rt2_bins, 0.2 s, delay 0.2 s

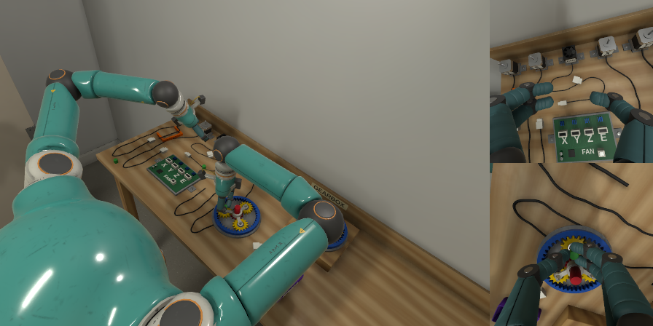R 440 29 47, 1 0 -100, 87 49 0, 2, tips 0 -10 145, 12 7 146, -12 12 147. L 557 275 145, 55 4 -83, -19 -97 -17, 49, tips 0 34 130, 12 -32 131, -12 -32 131. Base. Camera 11 -365 782, 58 45 -68, 67 -73 9

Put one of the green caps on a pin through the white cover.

0 128 128 127 128 128 128 255 128 128 128 128 128 128 128 128 128 128 128 128 128 128 128 154 128 128 128 128 128 128 128 128 128 128 128 128
